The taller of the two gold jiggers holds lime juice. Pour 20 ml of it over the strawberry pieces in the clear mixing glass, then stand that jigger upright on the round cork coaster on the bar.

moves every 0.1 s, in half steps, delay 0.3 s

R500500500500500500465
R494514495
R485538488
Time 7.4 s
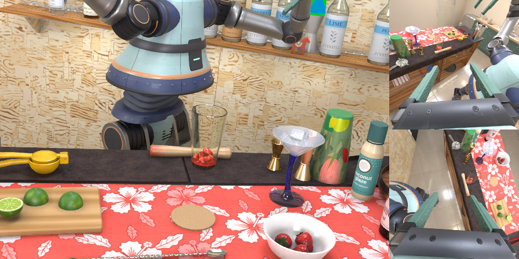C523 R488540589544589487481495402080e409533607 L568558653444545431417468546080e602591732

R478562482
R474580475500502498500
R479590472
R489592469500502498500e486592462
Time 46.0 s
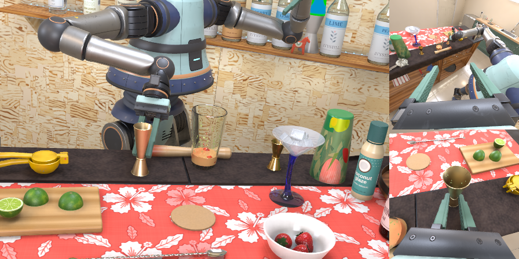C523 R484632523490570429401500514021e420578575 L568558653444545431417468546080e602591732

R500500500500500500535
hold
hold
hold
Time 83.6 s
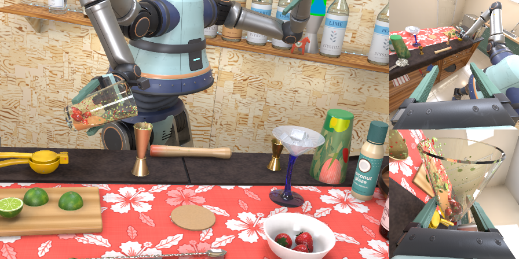C523 R449608513469517406458409497069e436535581 L568558653444545431417468546080e602591732

hold
hold
hold
hold
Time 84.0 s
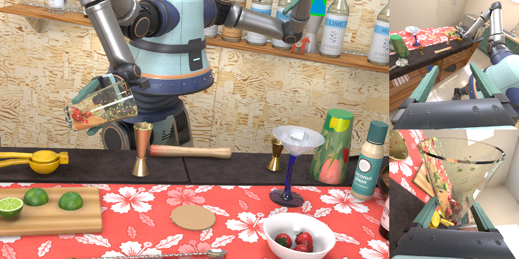C523 R449608513469517406458409497069e436535581 L568558653444545431417468546080e602591732

hold
hold
hold
hold
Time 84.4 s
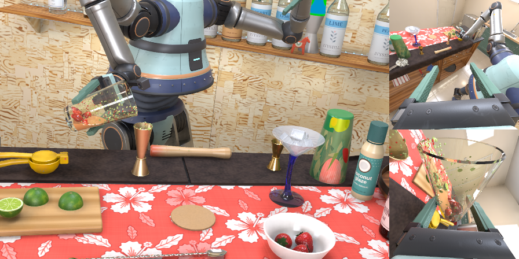C523 R449608513469517406458409497069e436535581 L568558653444545431417468546080e602591732

hold
hold
hold
hold
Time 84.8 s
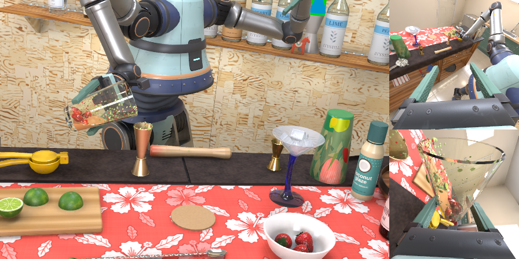C523 R449608513469517406458409497069e436535581 L568558653444545431417468546080e602591732

hold
hold
R502496502
R510482503500500496500
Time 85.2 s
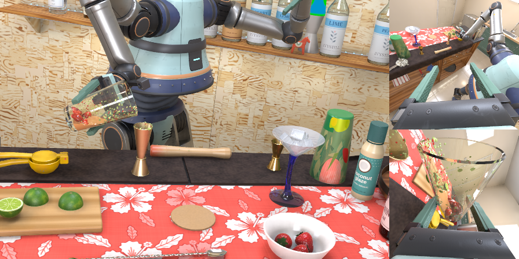C523 R449608513469517406458409497069e436535581 L568558653444545431417468546080e602591732

R521466506501500490500
R535452512500500482500e497466530
R547448515500500476500e495468534
R559450516501500472500e489476529
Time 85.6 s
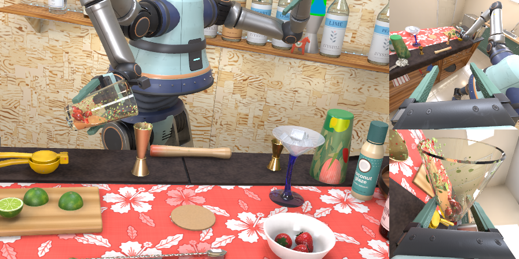C523 R450607513469518407458410497069e436534582 L568558653444545431417468546080e602591732

R565454517501502470500e488488519
R563464516501502468500e491498507
R565470517501502466500
R565478517501502468500
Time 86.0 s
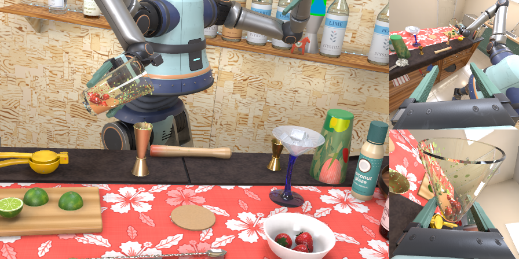C523 R460596516473523407442419497069e434528588 L568558653444545431417468546080e602591732

R563484516501502468500
R563488516501502468500
R561492516501502468500
R563498516501502468500
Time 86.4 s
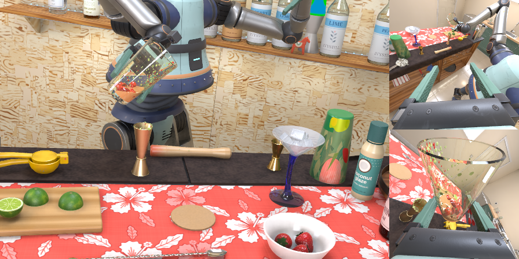C523 R474590519477531408424435497069e433529588 L568558653444545431417468546080e602591732

R563502516501502468500e530510479
R561506516501502468500e534506481
R562510518499502466500
R562518518499502466500
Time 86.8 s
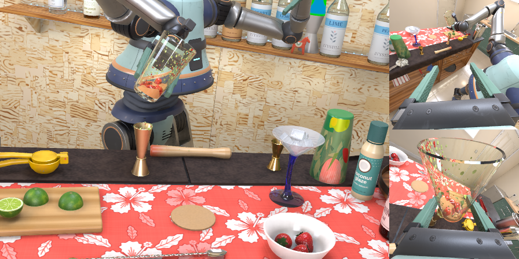C523 R488589523484537408411455498069e436532583 L568558653444545431417468546080e602591732

R563526516501502468500
R565536517501504470500
R564550519499504470500
R558566518500504478500
